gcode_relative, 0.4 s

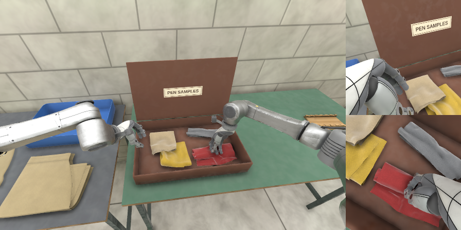R 492 -265 881, -74 17 -65, 66 3 -75, 0, tips 28 93 112, 25 102 116, 6 90 120, -15 84 115. L 540 75 994, 0 -44 -90, -100 0 0, 35, tips 14 -25 134, 25 -76 135, 7 -76 135, -11 -44 72. Base. Camera 133 -9 1512, 72 -9 -69, -12 -99 0

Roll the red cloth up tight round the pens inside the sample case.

T1 G91 G1 X11.6 Y-0.1 Z-0.1
T1 M100 (thumb) -0.8 -0.3 1.1
T1 M100 (middle) -0.8 1.1 0.0
